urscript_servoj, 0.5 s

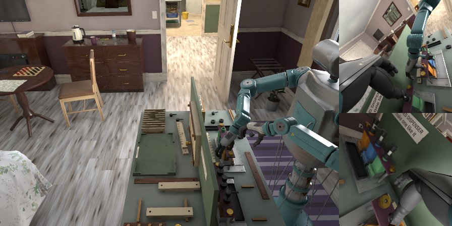R joints 74 17 -96 88 40 -55 59, 502 18 129, 0 1 -100, 88 48 1, 77, tips -3 -3 119, 21 89 126, 4 89 125. L joints 93 64 -86 124 81 -45 15, 440 151 339, 13 -16 -98, -63 75 -21, 49, tips 15 -15 124, 21 -79 125, 4 -79 125. Torso joints 419. Base. Camera 807 1018 1050, 1 -84 -54, -100 0 -2
servoj([1.2946, 0.2921, -1.6766, 1.5418, 0.7004, -0.9533, 1.0277]) # right
rq_move(51) # right
set_thumb([-0.003, -0.003, 0.119]) # right
set_index([0.021, 0.089, 0.126]) # right
set_middle([0.004, 0.089, 0.125]) # right
servoj([1.6274, 1.1159, -1.4990, 2.1685, 1.4205, -0.7904, 0.2592]) # left
rq_move(124) # left
set_thumb([0.015, -0.015, 0.124]) # left
set_index([0.021, -0.079, 0.125]) # left
set_middle([0.004, -0.079, 0.125]) # left
set_torso([0.419])
set_base([0.000, 0.000, 0.0000])

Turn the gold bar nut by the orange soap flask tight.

servoj([1.2860, 0.2044, -1.6627, 1.4531, 0.7097, -0.9593, 1.0114]) # right
rq_move(74) # right
set_thumb([0.018, 0.006, 0.124]) # right
set_index([0.021, 0.088, 0.126]) # right
set_middle([0.004, 0.088, 0.125]) # right
servoj([1.6270, 1.1134, -1.4997, 2.1640, 1.4217, -0.7900, 0.2566]) # left
rq_move(125) # left
set_base([0.000, 0.000, 0.0008])
